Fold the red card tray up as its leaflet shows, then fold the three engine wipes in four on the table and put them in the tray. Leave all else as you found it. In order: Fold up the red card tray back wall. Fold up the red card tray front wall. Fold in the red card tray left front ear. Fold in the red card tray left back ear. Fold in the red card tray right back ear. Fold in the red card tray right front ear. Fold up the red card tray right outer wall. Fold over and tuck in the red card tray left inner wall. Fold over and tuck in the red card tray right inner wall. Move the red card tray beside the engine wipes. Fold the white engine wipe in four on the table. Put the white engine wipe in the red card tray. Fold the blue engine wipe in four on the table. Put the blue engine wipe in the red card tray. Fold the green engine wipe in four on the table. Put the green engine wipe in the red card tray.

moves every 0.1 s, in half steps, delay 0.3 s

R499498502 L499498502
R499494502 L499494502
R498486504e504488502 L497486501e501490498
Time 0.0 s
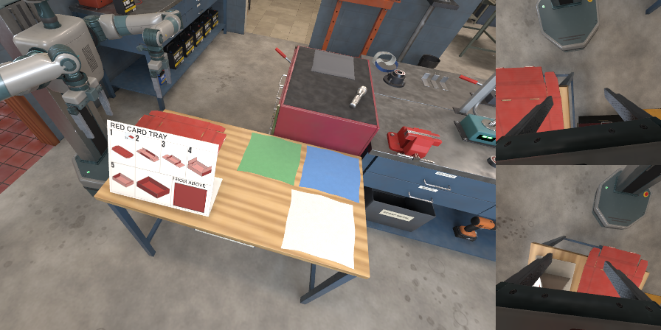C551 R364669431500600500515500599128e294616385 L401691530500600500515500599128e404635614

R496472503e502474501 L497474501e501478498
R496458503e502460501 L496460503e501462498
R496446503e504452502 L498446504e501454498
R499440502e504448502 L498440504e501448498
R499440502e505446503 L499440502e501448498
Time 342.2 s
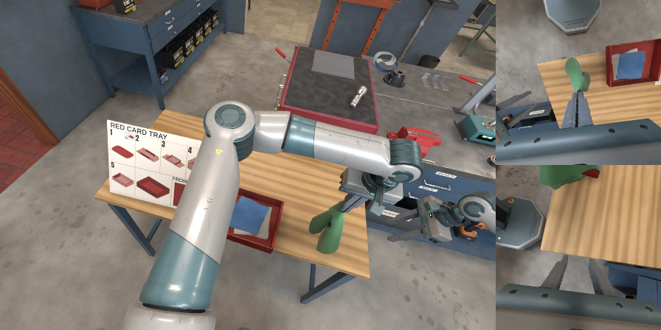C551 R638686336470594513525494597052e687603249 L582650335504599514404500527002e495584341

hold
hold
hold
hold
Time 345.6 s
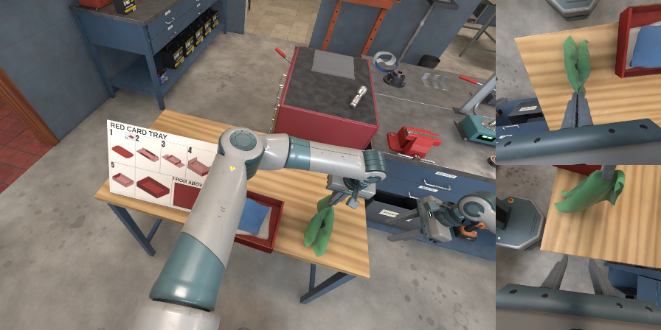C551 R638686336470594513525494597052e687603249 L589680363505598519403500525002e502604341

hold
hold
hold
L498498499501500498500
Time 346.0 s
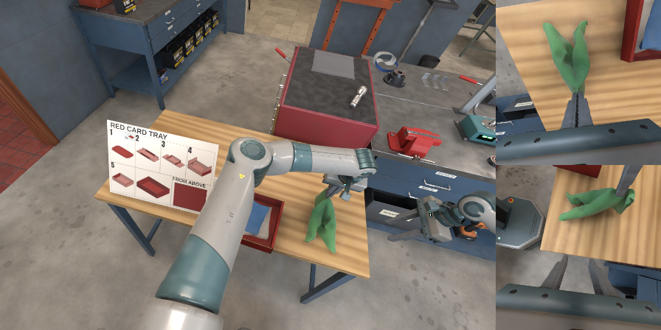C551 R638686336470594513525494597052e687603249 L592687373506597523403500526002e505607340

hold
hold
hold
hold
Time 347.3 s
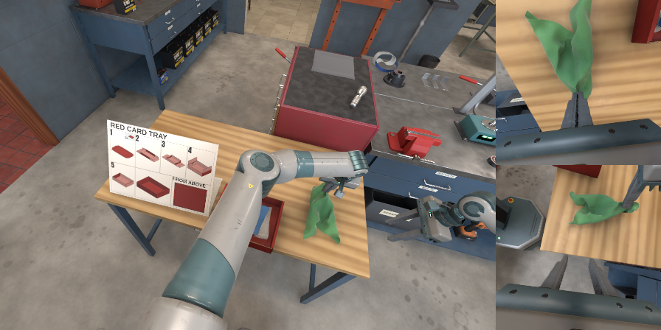C551 R638686336470594513525494597052e687603249 L596700388507595529403500525002e513617337

L501528516
L499512506503500499500
hold
L496494498501500498514
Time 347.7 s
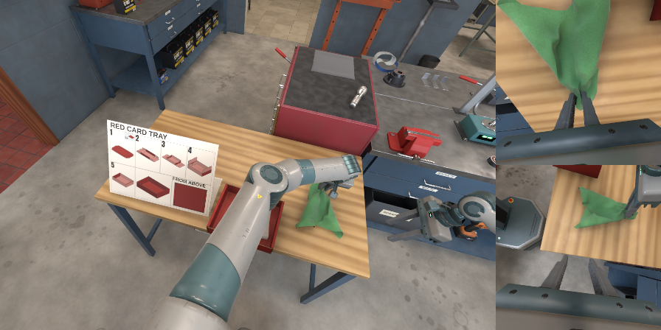C551 R638686336470594513525494597052e687603249 L597709394508594533403500525022e518623334

L495480491498500499500
L495464487497500501500
L495466487
hold
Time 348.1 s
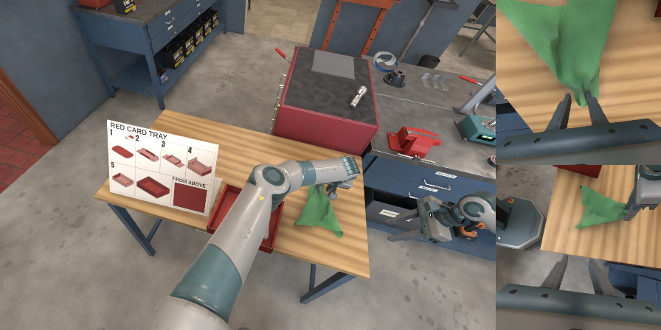C551 R638686336470594513525494597052e687603249 L597709394509594533403500525036e518623334

hold
hold
hold
L488476483497514505500
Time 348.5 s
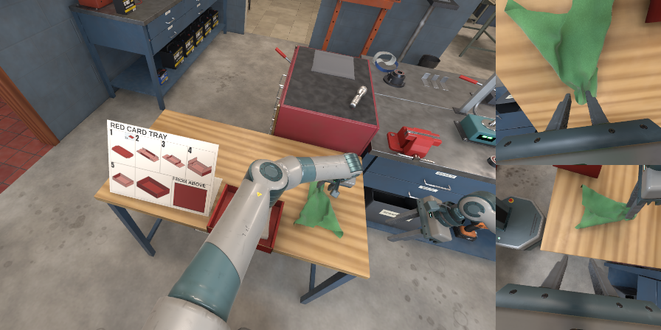C551 R638686336470594513525494597052e687603249 L597705393508594532403500525036e516620335

L478452467496528509503
L470434460492538512500
L468430456491540514500
L468438454491542514500e466456515
L469444452492542512500e465458514
L467458453493542510500e463468513
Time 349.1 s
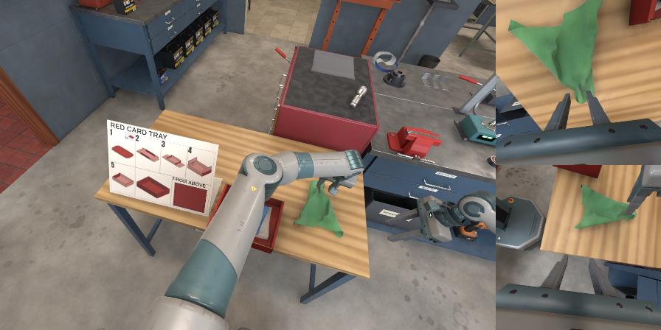C551 R638686336470594513525494597052e687603249 L594697388508596528408496540039e510614338

L466470455494544508500e459478512
L466478455494544508503
L466484455495544506500
L468484456495544506500
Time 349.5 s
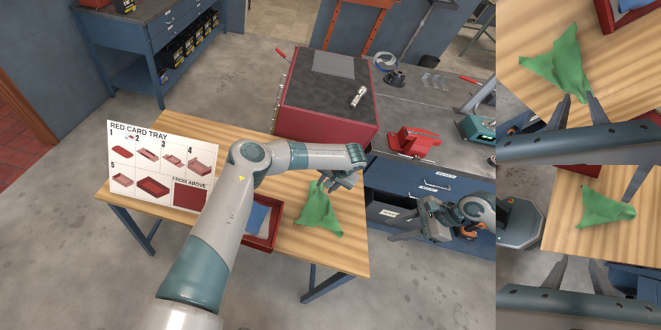C551 R638686336470594513525494597052e687603249 L589689381508597523422492562039e502607341

L468484456493544506500
L468484456493542506500
L467484453494542504500
L466486455496544505500
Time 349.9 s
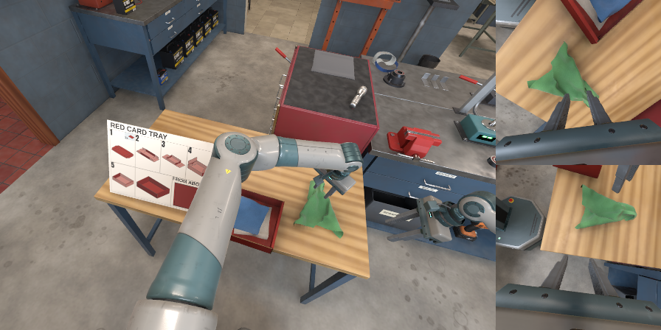C551 R638686336470594513525494597052e687603249 L584686373509598518441491580042e494605343

R494498499 L466488455496544505503
R473498496499502497500 L468492456496544505500e470494503
R447500495498502495496 L470498455496544503500e470498503
R428500493499500493500 L470502455497544501500e468500503
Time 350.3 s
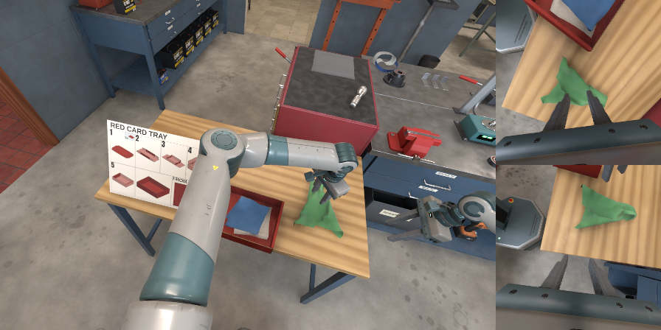C551 R638686336470594513525494597052e687603249 L578684366511599512464492593043e487604344

R422502492499500493500 L470504455498544499500e466506502
R419500493499500493500 L471504458498544499500e466506502
R420500491497500492496 L472506456496544498500
R420502491 L472506456496544498500
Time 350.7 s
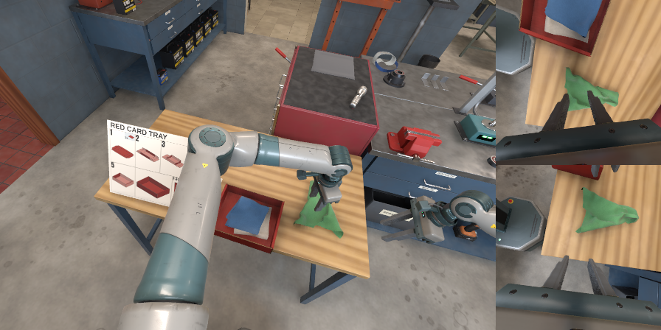C551 R629687336473595513526494596048e685601254 L573684358512599508490493599045e481603344

R425502491498500495500 L473506459496540498500
R448500493 L479504470498528499500
R471498495499500497500
hold
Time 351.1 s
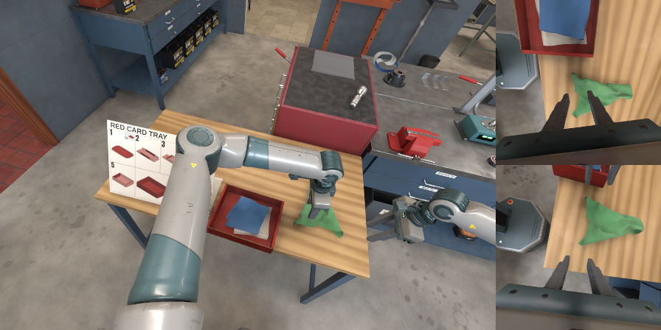C551 R616687335477596512526494597044e680600261 L569685351514599503516494599045e474604344

L500498496500502500500
hold
hold
R491522515498500499500 L500526509498500499497
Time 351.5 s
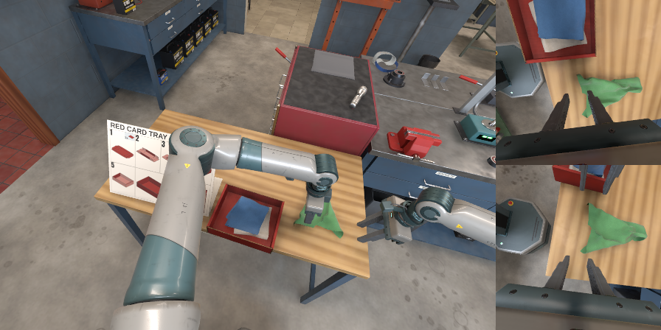C551 R611687334478597511526495597044e679600263 L567685349515599501525495597045e473605344

R482548534496500498496 L502556519496500500495
R476568546495500497500 L502580528495500502500
R474572552495500497500e445538565 L503586530495500502500e526554497
R474572550495500497500 L503586530496500500500e529552496
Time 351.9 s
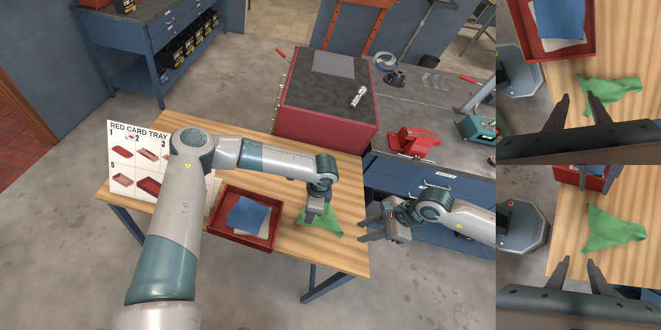C551 R611689335478597511525495597042e677602266 L567687349515599501526495597040e474607344

R476568546495500497500 L503582526496500500500
R483562532 L500570518
R491554515 L501556507500500500497
R496542503 L500540500
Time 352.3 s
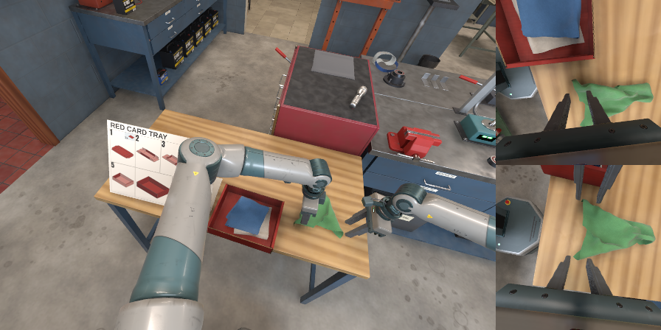C551 R606702344479598506525499597040e668609277 L568702355514599497526499597040e478616344

R501532498 L501528498
R501522498 L498520499
R498518499 L498514499
R496512498500500500497 L498508499
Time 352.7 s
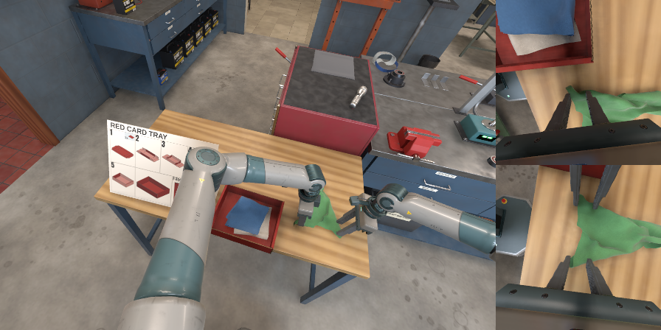C551 R605711347480598505525500597040e664614279 L569712356513599496526501597037e479622343

R498504499500500500496
hold
hold
hold
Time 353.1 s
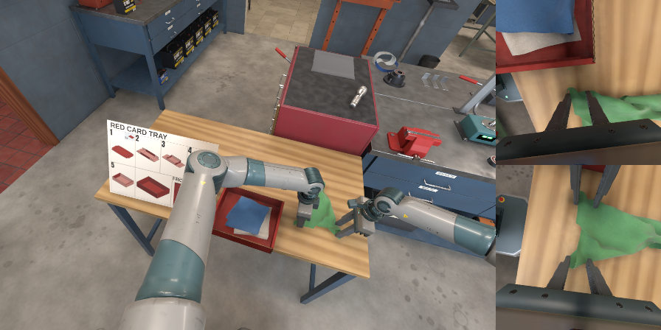C551 R605714347480598505525500597036e664615279 L569714356514599496526500597037e479623342

hold
R498502499501500498495 L498504499500498500493
R500502500501500498490 L500504500500498500490
L499504502500500500493
R499502502500500500497
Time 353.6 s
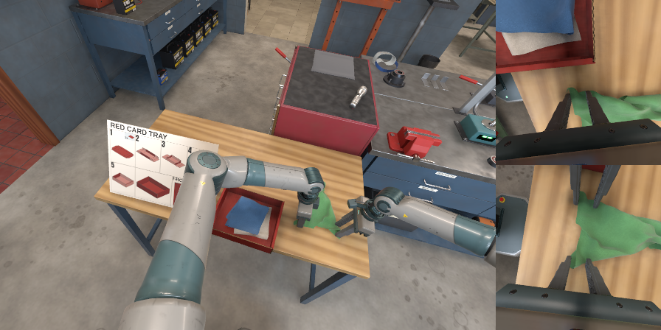C551 R605714347480598505525500597031e664615280 L569714356514599496526500597030e480623342

L499504502
hold
hold
R500502500502500501494 L498504499501500498493
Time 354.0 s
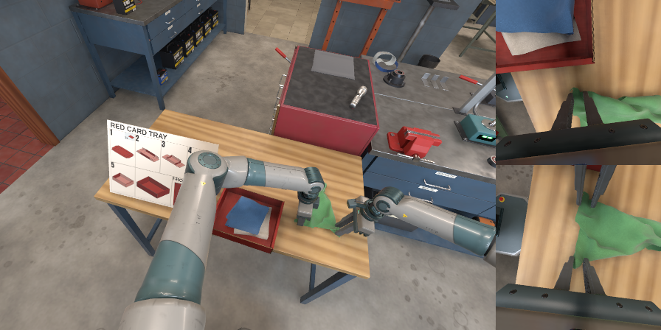C551 R605714348480598505525500597023e664615280 L569714357513599496526501597024e480623342

hold
R500502500500500500493 L499504502500500500493
hold
R500502500501500498494 L501504503502498501495
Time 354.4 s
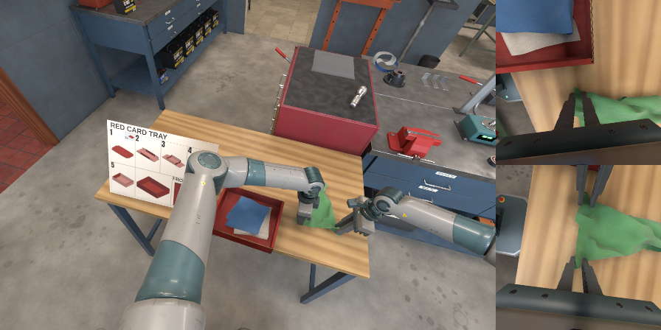C551 R605714348480598505525500597017e664616280 L569714357514599496526500597017e480623342

R499502502501500498494 L499504502502498501495
R499502502500500500495 L499504502
R499502502500500500500 L499504502500500500500
hold
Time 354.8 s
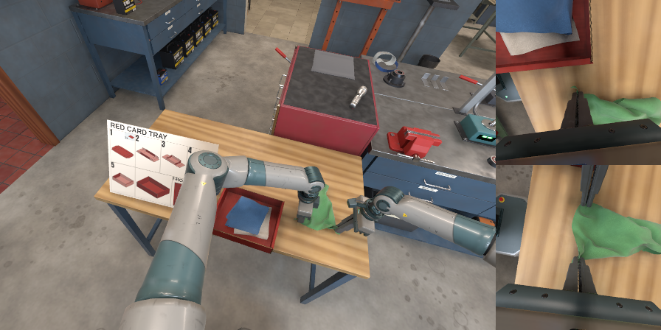C551 R605714348480598505526500597004e663615280 L569714357513599496525500597003e480623342

hold
hold
hold
hold
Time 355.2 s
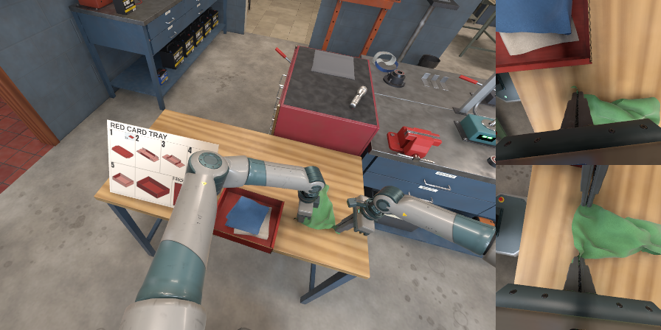C551 R605714348480598505526500597002e663616280 L569714358513599496525500597003e480623342

R499486497 L498490499
R499470497 L498474499
R501444498 L497448501501500498495e493468506
R501424498 L496424500
R505406498 L494404504
R510396498 L494394504
R514386498e512438488 L494388504e496466505
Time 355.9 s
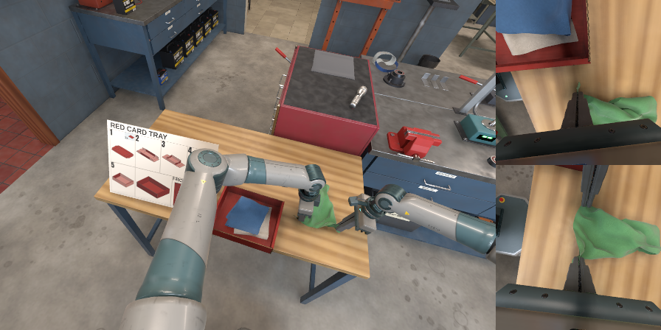C551 R605709349480598505526500597002e665611279 L569709358514599497525500597001e479618343

R515382496e507458494 L495382502e494434504
R514378493e512432484 L494380499e496426503
R511378490 L493376497e497416501
R509378486 L494380490
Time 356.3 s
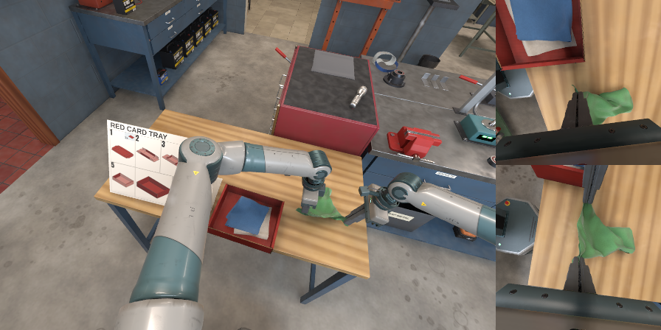C551 R607691349480598506526499597002e668601276 L568691359514599497525499597001e476610344

R507380481 L493380486
R504384478 L491384481
R500392471 L490392473
R497402463 L489402466
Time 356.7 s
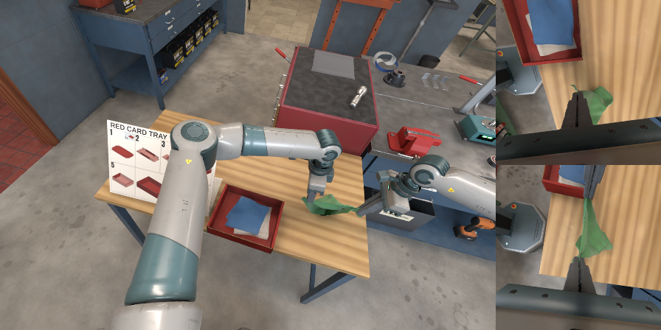C551 R609670347480598506526500597002e670590273 L567671358514599497525499597001e474596344

R494412457e509452476 L488414459e494448493
R493426450 L485428451
R489442448 L484444448
R492466461 L487466463
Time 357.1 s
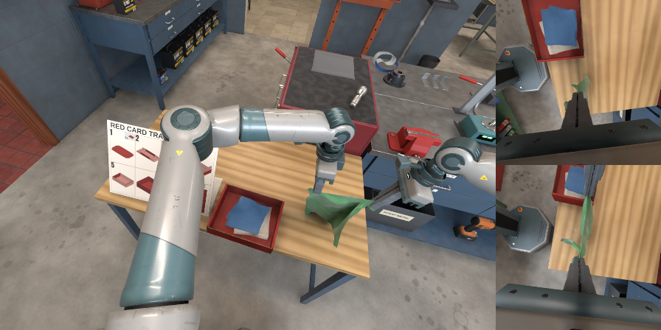C551 R609652342480598506525499597002e672581268 L567652354515599497525499597001e472586343

R497484479 L491484481
hold
hold
hold
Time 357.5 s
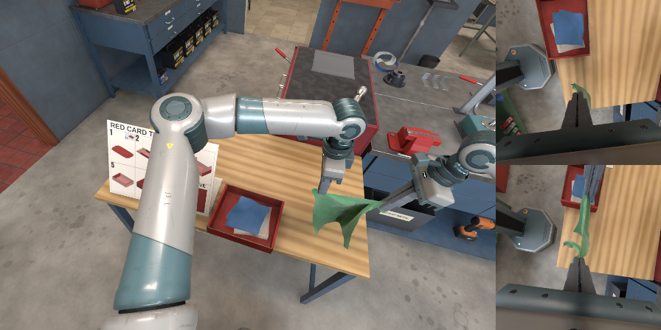C551 R608643335480598506525499597002e674577264 L565643346515599497525499597001e470581342

hold
hold
hold
hold
